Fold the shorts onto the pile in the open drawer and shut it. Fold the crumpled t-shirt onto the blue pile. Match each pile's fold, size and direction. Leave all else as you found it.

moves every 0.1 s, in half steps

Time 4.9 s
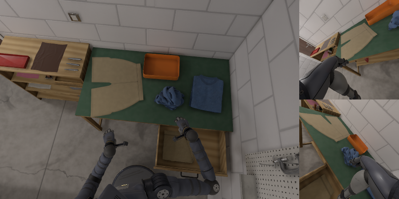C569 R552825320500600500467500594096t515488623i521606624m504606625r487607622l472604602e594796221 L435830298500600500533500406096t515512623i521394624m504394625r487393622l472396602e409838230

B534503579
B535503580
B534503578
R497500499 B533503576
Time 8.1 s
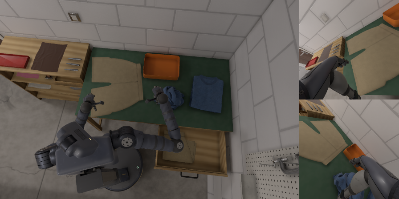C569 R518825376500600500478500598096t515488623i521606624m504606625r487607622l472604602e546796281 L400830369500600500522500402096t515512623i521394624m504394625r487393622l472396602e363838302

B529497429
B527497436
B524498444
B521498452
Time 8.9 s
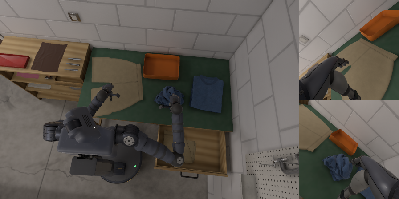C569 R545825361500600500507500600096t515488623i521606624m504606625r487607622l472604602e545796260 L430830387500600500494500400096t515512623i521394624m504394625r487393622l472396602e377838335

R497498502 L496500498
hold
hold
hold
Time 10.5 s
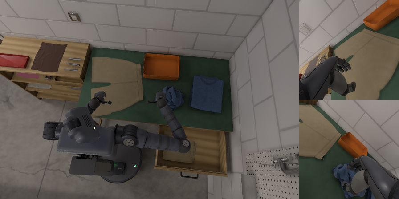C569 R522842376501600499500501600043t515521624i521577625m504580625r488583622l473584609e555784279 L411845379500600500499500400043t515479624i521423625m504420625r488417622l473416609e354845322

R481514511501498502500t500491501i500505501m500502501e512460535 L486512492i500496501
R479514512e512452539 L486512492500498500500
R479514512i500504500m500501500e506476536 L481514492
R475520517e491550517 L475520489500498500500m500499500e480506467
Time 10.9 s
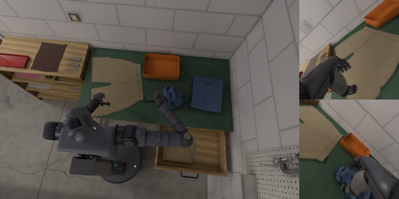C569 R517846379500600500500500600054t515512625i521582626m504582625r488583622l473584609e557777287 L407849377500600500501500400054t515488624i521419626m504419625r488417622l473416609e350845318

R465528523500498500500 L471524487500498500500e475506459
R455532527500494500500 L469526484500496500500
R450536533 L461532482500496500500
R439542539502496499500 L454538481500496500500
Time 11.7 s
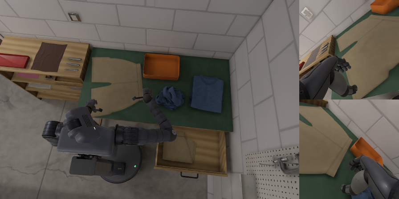C569 R493864395500600499493501600055t515512625i521582626m504582625r488583622l473584609e539817301 L389864368500600500507500400055t515488624i521419626m504418625r488417622l473416609e331842297

R444540536500496500500 L455536480500496500500
R451534532502496499500 L461532482500496500500e455474468
R462526523 L470524485
R476518514501498502500 L480516491
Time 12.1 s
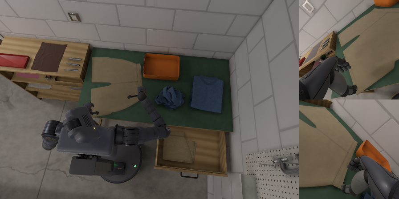C569 R483871401501600500490500600055t515512625i521582626m504582625r488583622l473584609e530825309 L381871364500600500510500400055t515488624i521419626m504418625r488417622l473416609e322837290

R488508507 L491508496
L499502498
hold
hold
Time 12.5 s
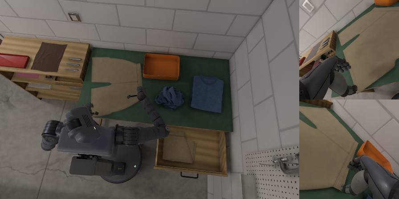C569 R482871402500600500490500599055t515512625i521582626m504582625r488583622l473584609e528826309 L380871364500600500510500400055t515488624i521419626m504418625r488417622l473416609e320836289

R502506499 L500506500
R501514497 L500512500
R501522497 L499520498500498500500
R501526497 L499526498
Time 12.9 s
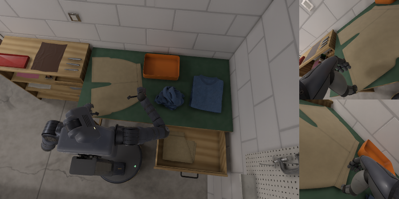C569 R482875401500600500490500599055t515512625i521582626m504582625r488583622l473584609e528827309 L380875364500600500511500401055t515488624i521419626m504418625r488417622l473416609e321836288

R500532496 L500532500
R499536494 L500536500
R499534494 L500534500
R500528496 L500530500
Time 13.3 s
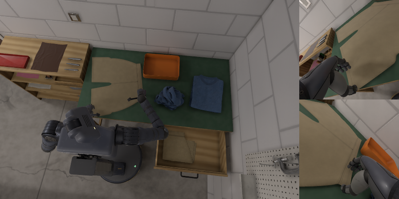C569 R482882400500600500490500599055t515512625i521582626m504582625r488583622l473584609e526829307 L380882364500600500511500401055t515488624i521419626m504418625r488417622l473416609e321836286

R501520497 L499522498
R501514497 L499514498
R499508498 L500506500
hold
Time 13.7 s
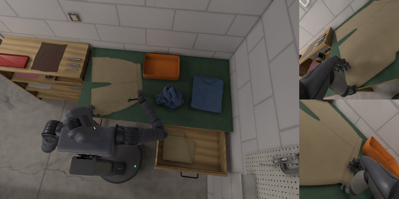C569 R482885400500600500490500599055t515512625i521582626m504582625r488583622l473584609e525830306 L380885364500600500511500401055t515488624i521419626m504418625r488417622l473416609e322836285

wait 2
L500502500
R502502499 L500504500
L500506500
R501502502 L500506500
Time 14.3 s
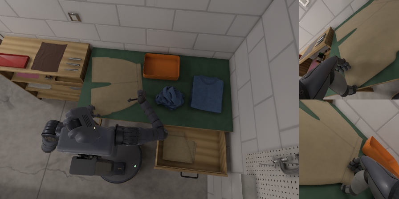C569 R482885399500600500490500599055t515512625i521582626m504582625r488583622l473584609e525830306 L380886364500600500511500401055t515488624i521419626m504418625r488417622l473416609e322836285

R501502502 L500506500
R500502500 L500506500
R499504498 L500506500
Li500499499
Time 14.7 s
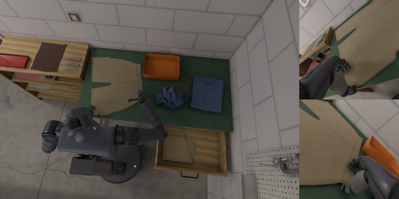C569 R482886400500600500490500599055t515512625i521582626m504582625r488583622l473584609e525830306 L380887364500600500511500401054t515488624i521419626m504418625r488417622l473416609e322836285

R498504501
hold
R500502500 L500504500i500499500
Lm500499501
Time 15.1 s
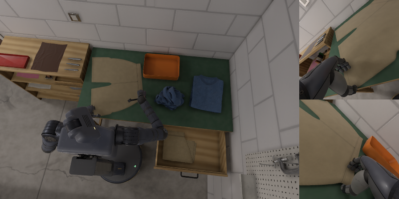C569 R482886400500600500490500599055t515512625i521582625m504582625r488583622l473584609e525830306 L380887364500600501511501401055t515488624i521419625m504419625r488417622l473416609e322836285

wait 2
Li500498501
R501504502 L500506500
R501506502
R500506500
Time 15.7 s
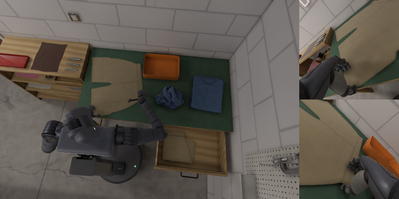C569 R482887400500600500490500599055t515512625i521582625m504582625r488583622l473584609e525830306 L380887364500600501511501401055t515488624i521419626m504419625r488417622l473416609e322836285

Rm500500501 L500506500
R500506500
R500508500 Li501498500m500498501
hold
R500508500
Rm500501501
Li500498499
L500504500
R500510500497500499500m500502501
Rm500502500 L500506500i500500501
R499508498m500503500
Li500502500
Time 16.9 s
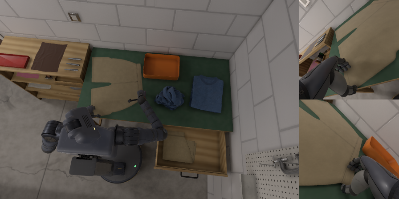C569 R482887400500600501490499599054t515512625i521581625m504581625r488583622l473584609e525830306 L380887364500600501511501401056t515488624i521417625m504418625r488417622l473416609e322836285

R500508500i500501500
hold
Rm500503501
hold
Ri500501500 Lm501498500
Rt500505500i500495500m500496501r500495500l500494500 Lt500495500i500505500m500505500r500505500l500506500
hold
Rm500495500r500495500 Lt500495500r500505500
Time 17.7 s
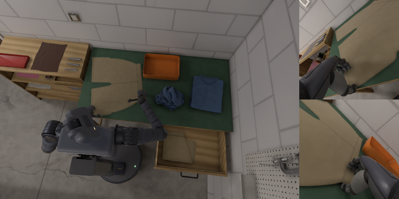C569 R482887400500600501490499599049t515515625i521579625m504579625r488578622l473579609e525830306 L380887364500600501511501401049t515485624i521422625m504420625r488421622l473421609e322836285

Rt500504500i500495500m500495500r500495500l500495500 Lt500496500i500505500m500505500r500505500l500505500
Rt499504500i500495500m500495500r500495500l500495500 L501506497t500496500i500505500m500505500r500505500l500505500
Rr500495500l500495500 Lt500496500m500505500r500505500l500505500
Rt500505500i500495500m500495500r500495500l500495500 Lt500496500i500504500m500505500r500505500l500505500
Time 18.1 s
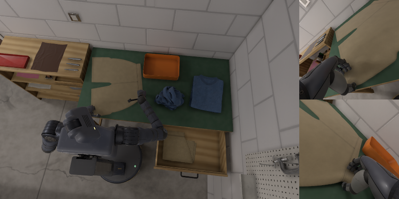C569 R482887400500600501490499599043t515519625i521576625m504577625r488573622l473573609e525830306 L380887364500600501511501401042t515481624i521425625m504423625r488427622l473427609e322836285

Rt500505500i500495500m500495500r500495500l500495500 Lt500496500i500504500m500505500r500505500l500505500
Rt500505500i500495500m500495500r500495500l500495500 Lt500496500i500504500m500505500r500505500l500505500
R501508495t500505500i500494500m500494500r500495500l500495500 Lt500496500i500505500m500505500r500505500l500505500
Rt500506500i500494500m500494500r500495500l500495500 Lt500495500i500505500m500505500r500505500l500505500
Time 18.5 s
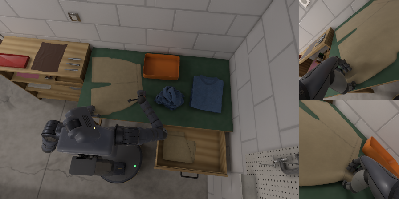C569 R482887400500600501490499599036t515523625i521574626m504574626r488567622l473568609e525830306 L380887364500600501511501401036t515477625i521427625m504425625r488432622l473432609e322836285

Rt500506500i500494500m500494500r500495500l500495500 Lt500495500i500505500m500505500r500505500l500505500
Rt500506499i500493499m500494499r500495500l500495500 L500508496t500495500i500506500m500505500r500505500l500505500
Rt500506499i500492499m500494499r500495500l500495500 Lt500495500i500506500m500505500r500505500l500505500
Rt499506499m500499499r500494500l500495500 L500506496t499495500i500507500m500506500r500505500l500505500
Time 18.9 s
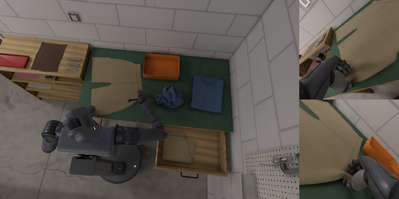C569 R482887400500600501490499599024t516530624i521569626m504569625r488561622l472561609e525830306 L380886365500600501511501401026t516471625i521430626m504430626r488439622l472439609e322836285

Ri500494500r500494500l500495500 Lt499495500i500502500m500506500r500505500l500505500
Ri500499500r500494500l500495500 Lt500495500m500506500r500505500l500505500
Rt500504500r500494500l500495500 Lt500495500i500501499m500506500r500505500l500505500
Rr500494500l500495500 Lt500494499m500507499r500505500l500505500
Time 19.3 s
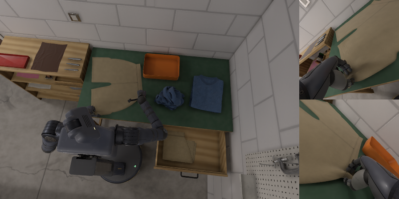C569 R482887400500600501490499599022t515533624i521570626m504571625r488554622l472555609e525830306 L380886364500600501510501401018t515466625i521432626m504434626r488445622l472445609e322836285

Rt500504500r500494499l500495500 Lt500494499m500502499r500506500l500505500
Rt500505500r500494499l500495500 L500506496t500494500r500506500l500505500
Rt500505500 Lr500506499
Rt499505499 Lt500496500
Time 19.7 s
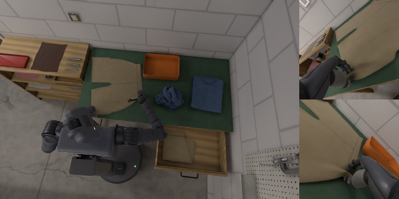C569 R482887400500600501490499599019t516537625i521570626m504571625r487547621l472549609e525830306 L380886364500600501510501401013t515461625i521432626m504435625r487451622l472451609e322836285

Rt499506499 Lt500493500
R501508497t499506499 Lt500493499
Lt500493499m500501500
Rt500505500 Lt501489496i500505499m500503499r500486500l500492500
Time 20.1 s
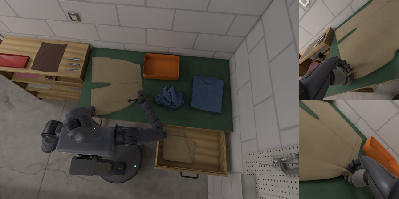C569 R482887400500600501490499599014t516541624i521570626m504571625r487547621l472549609e525830306 L380886364500600501510501401009t515457625i521431626m504434626r487453621l472451609e322836285

Rt499505500 Lt503475488i499514496m500508497l501486500
Rt499505500 Lt505463476i499522492m501512495
Rt499505499 Lt505464475i499523492m501513495
Rt501516493i500488497m500496499r500517500l500514500 Li499523491l500498500
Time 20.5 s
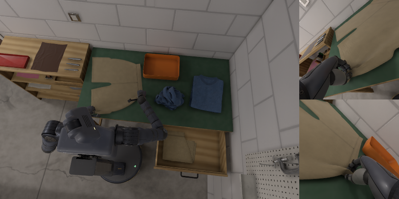C569 R482887400500600501490499599011t516545625i521570626m504571625r487547621l472549609e525830306 L380887364500600501510501401000t517447621i522434625m504436625r487439621l473437609e322836285

Rt504531483i499479494m500491498l501516500 L500506500
Rt506539473i499473490m501487496r500514500
Rt505533476
Rl500502500 Lt505468477
hold
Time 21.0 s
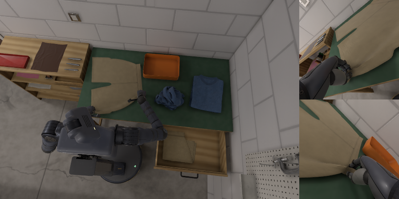C569 R482887400500600501490499599000t516553621i520569626m504568625r487563621l473565609e525830306 L380887364500600501510501401000t517447621i521434625m504436625r487439621l472437609e322836285

hold
R502510496
hold
hold
hold
hold
L500504500
hold
hold
R503508498 L500506500
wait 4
R501510497 L500504500
hold
R502508496
L500506500
hold
hold
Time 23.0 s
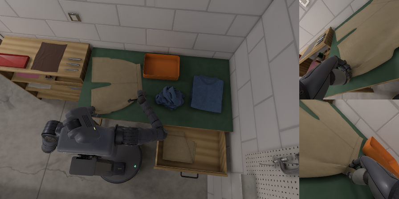C569 R482887400500600501490499599000t516553621i520569626m505568625r487563621l473565609e525830306 L380887364500600501510501401000t517447621i521434625m504436625r487439621l472437609e322836285

R501502495 L498498497
R499494491 L497490495496500500500
R497482488 L494478494494500501500
R494470483497502499500 L492466491494502501500
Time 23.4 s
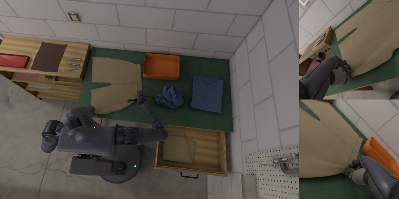C569 R482884398500600500490500599000t516553621i520569626m505568625r487563621l473565609e526830305 L380883363500600498510498401000t517447621i521434625m504437625r487439621l472437609e321836285

R492464475 L489462486493504500500
R489466467497504499500 L487466482490504499500
R488474461497506499500 L484474477486504499500
R488482456496506500500 L483482475486506499500
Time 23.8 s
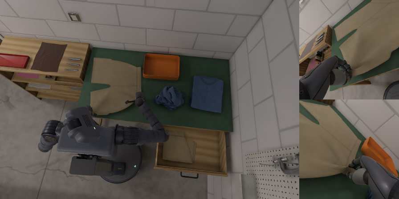C569 R479877390500600498493502600000t516553621i520569626m505568625r487563621l473565609e527829301 L376877358500599489507489401000t517447621i521434625m504437625r487439621l472437609e317834286

R488488453496506500500 L482486474488506500500
R488490453497506499500t506531477 L482488474488506500500
R486490453496506500500 L482492474488506500500
R485492451496506500500 L480494475488506500500
